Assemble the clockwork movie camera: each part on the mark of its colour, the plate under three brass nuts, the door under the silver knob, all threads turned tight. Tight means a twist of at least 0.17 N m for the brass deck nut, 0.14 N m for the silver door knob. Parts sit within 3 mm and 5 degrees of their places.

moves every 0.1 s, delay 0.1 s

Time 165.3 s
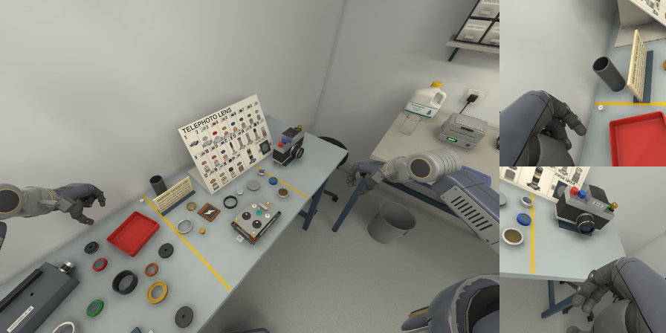C545 R584627352500600500473500596021t514529624i523564625m507565625r490540566l479539560e619584254 L385627331500600500494500400028t515483624i515424626m507456574r490460566l479461559e383606234

hold
L496504496500496501500t500505500i500495500
L491509492500490502500
L486514487500483503500
L482518485499478505500
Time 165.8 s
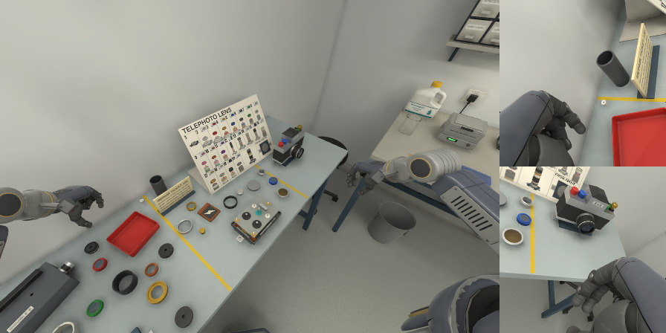C545 R584627352500600500473500596021t514529624i523564625m507565625r490540566l479539560e619584254 L383630329498600500505500400034t515487624i515420626m507456574r490460566l479461559e386609230

L480520484499477505500
L480520484499477505500
L480520484498476505500e513511495
L480520484497476505500e511509498
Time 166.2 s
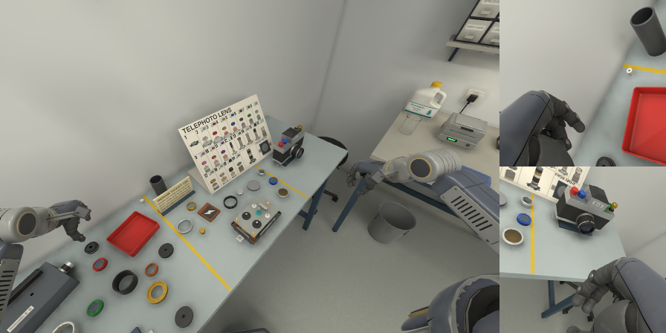C545 R584627352500600500473500596021t514529624i523564625m507565625r490540566l479539560e619584254 L375638323492600497535500406035t515487624i515419626m507456574r490460566l479461559e392615227

L479520484497477505500e510509502
L479520485497477505500e509509504
L479520485496476504500e507507507
L480520485496477503500e505505510
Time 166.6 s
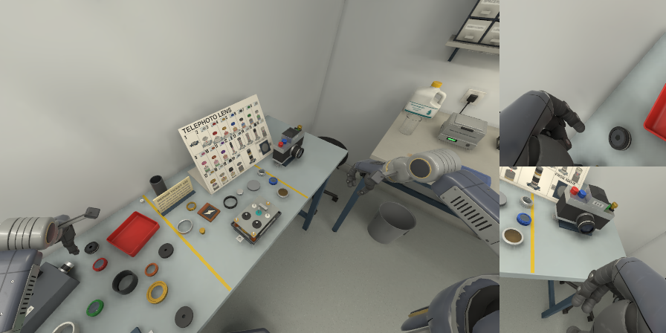C545 R584628352500600500473500596021t514529624i523564625m507565625r490540566l479539560e619584254 L364648315487598488569500428035t515487624i515419626m507456574r490460566l479461559e397619228

L481519486496479503500e503503510
L483516487496481503500e500501510
L487512490497485502500
L490509492498489501500
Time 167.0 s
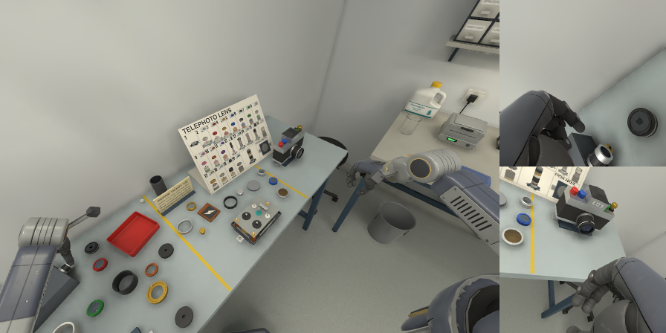C545 R584628352500600500473500596021t514529624i523564625m507565625r490540566l479539560e619584254 L357656310489597479587500450035t515487624i515419626m507456574r490460566l479461559e398621231

L494505495499494501500
hold
hold
hold
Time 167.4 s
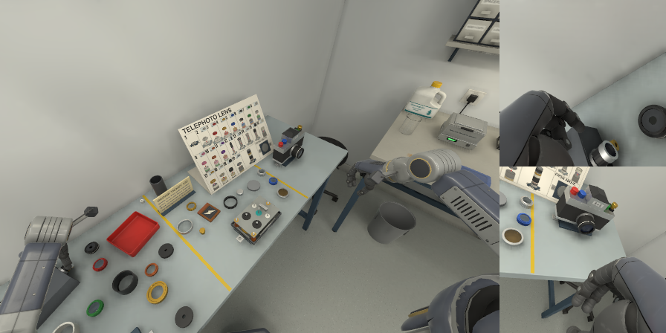C545 R584628352500600500473500596021t514529624i523564625m507565625r490540566l479539560e619584254 L354658308490597476592500460035t515487624i515419626m507456574r490460566l479461559e398621232

hold
L500507498
L500514497
L499517496
L499516496
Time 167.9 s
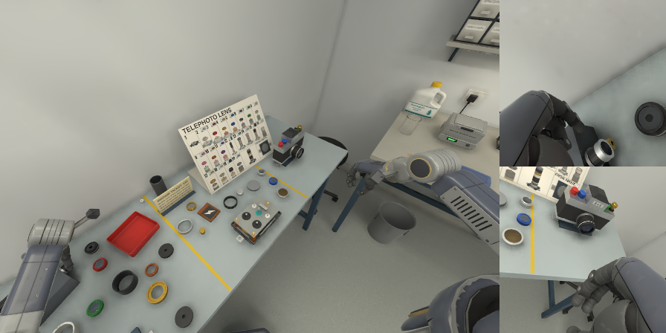C545 R584628352500600500473500596021t514529624i523564625m507565625r490540566l479539560e619584254 L354662307490597476591500460035t515487624i515419626m507456574r490460566l479461559e400622232

L498511495
L498506493
L499502492500502500500
L501500491500505500500
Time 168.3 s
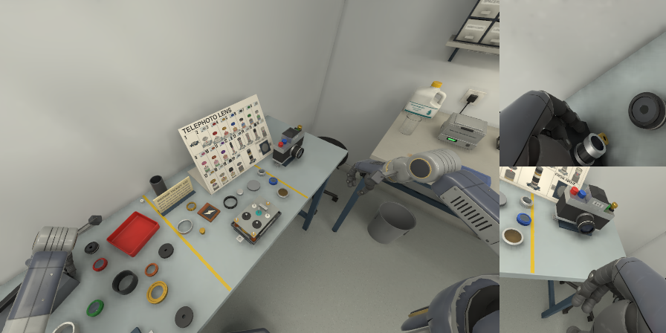C545 R584628352500600500473500596021t514529624i523564625m507565625r490540566l479539560e619584254 L353667305489597476591500459035t515487624i515419626m507456574r490460566l479461559e402623229

L501500489500506500500e504501487
L501500488500505500500
L498499487500505500500
L496499487500504500500
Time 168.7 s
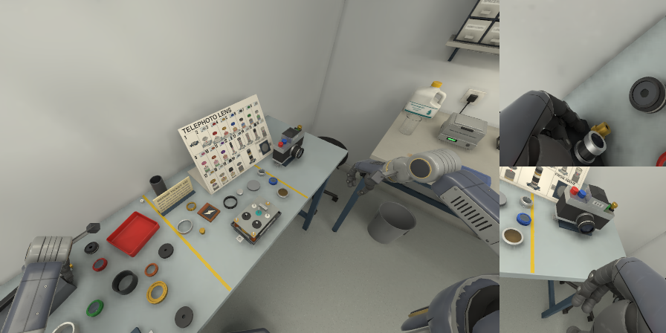C545 R584628352500600500473500596021t514529624i523564625m507565625r490540566l479539560e619584254 L354667301488597477588500452035t516487625i515419626m507456574r490460566l479461559e405624223

L494500485500504500500t498500500
L494500485500504500500
L494500485500503500500t498500500
L493499488501502500500
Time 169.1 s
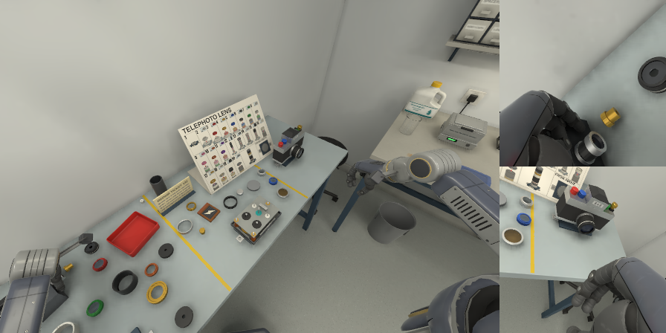C545 R584628352500600500473500596021t514529624i523564625m507565625r490540566l479539560e619584254 L351667295486597478585500447035t516488625i515419626m507456574r490460566l479461559e408625218

L493496493501502500500e525515509
L495499490500502500500e546526524
L499503489e536518518
L500502493499500500500e513505507
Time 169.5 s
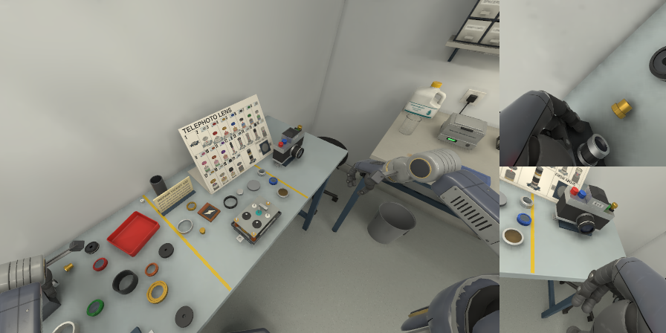C545 R584628352500600500473500596021t514529624i523564625m507565625r490540566l479539560e619584254 L349666291486597479583500445035t515488625i515419626m507456574r490460566l479461559e421632223

hold
hold
L503499503t500496500i500504500
L506497508501500500500t501493500i500507500e500501506
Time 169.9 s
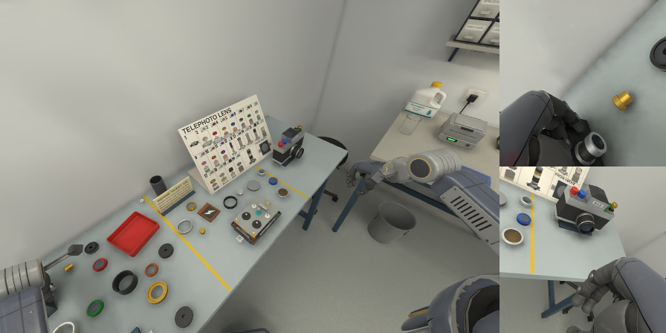C545 R584628352500600500473500596021t514529624i523564625m507565625r490540566l479539560e619584254 L349667291486597478583500445035t514488625i515419626m507456574r490460566l479461559e422632224

L507494512504500498500t501495499i500505499m500500499e502502509
L506492513507499495500t501489499i501510499m500500497r500500497l500499498e503502510
L504493514512499492500t500497500i500505500m499500500r500500501l500500501e503502510
L501496515516498490500t500497500m500500501r500500501l500500501e503502509
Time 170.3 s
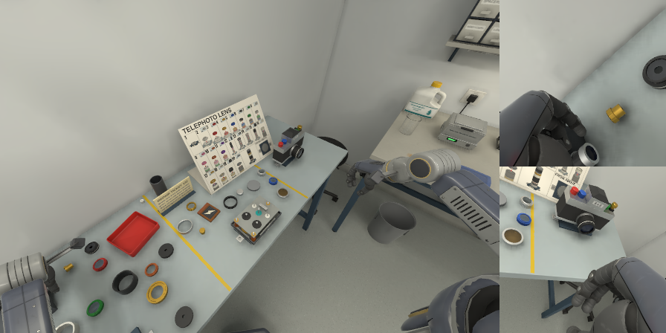C545 R584628352500600500473500596021t514529624i523564625m507565625r490540566l479539560e619584254 L352664296491599486584500445021t516478624i516428625m506456573r490460564l479461558e423633228

L497499515518498489500i500501500l500500501
L494502515517498490500t500493499i500507499m500500499r500500498l500500499
L492504512514498492500t500499500i500502500m500500501r499500500l501500500
L493504509510499494500i499498500m500500501
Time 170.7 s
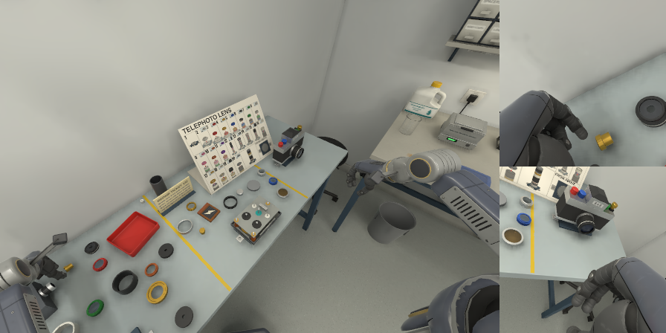C545 R584628352500600500473500596021t514529624i523564625m507565625r490540566l479539560e619584254 L351664305507599511585500448015t516475624i516433625m506456573r490460565l479461559e421633229

L496503504506500497500m500500501r500500501l500500501
hold
Lt500501500
hold
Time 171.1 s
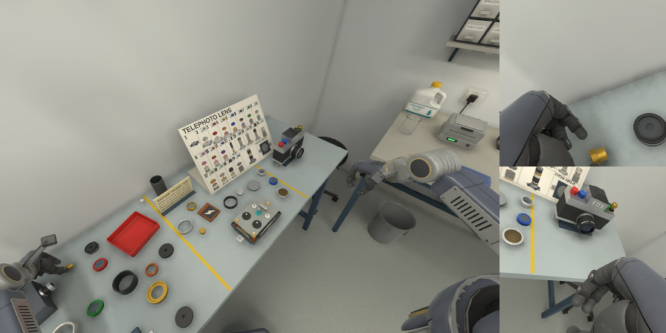C545 R584628352500600500473500596021t514529624i523564625m507565625r490540566l479539560e619584254 L350665307511598518585500448019t515476624i515429625m506456574r490460566l479461560e421632229

L500500499
L500506498
L500513498
L499514499
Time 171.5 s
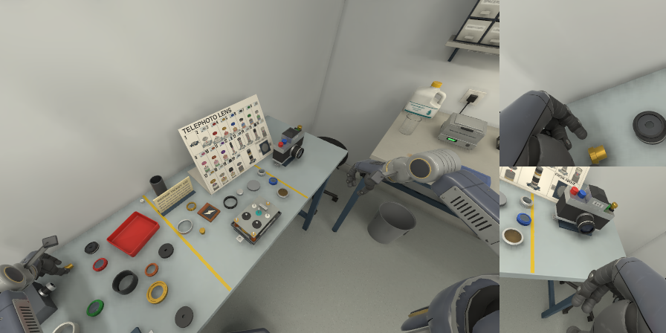C545 R584628352500600500473500596021t514529624i523564625m507565625r490540566l479539560e619584254 L350668307511598518585500448019t515477624i515429625m506456574r490460566l478461560e422633229

L500511499
hold
hold
hold
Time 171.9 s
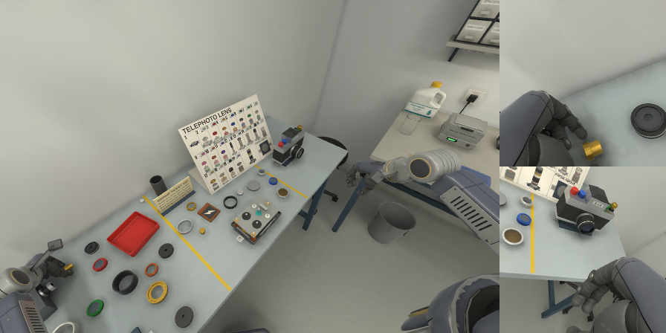C545 R584628352500600500473500596021t514529624i523564625m507565625r490540566l479539560e619584254 L350671306511598518585500448019t515477624i515429625m506456574r490460566l478461560e422633230

L500500499
Lt500497500i500503500
Lt500496500i500504500
hold
Lt500497500i500504500
Lt499497500i500504500
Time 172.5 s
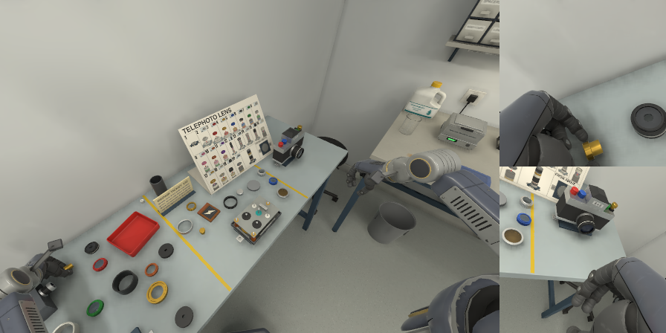C545 R584628352500600500473500596021t514529624i523564625m507565625r490540566l479539560e619584254 L350671306511598518585500448013t515473624i515433625m506457574r490460566l478461560e422633230

Li500504500
Lt500497500i501504500
Lt500497500i500504500
Lt500497500i500502500
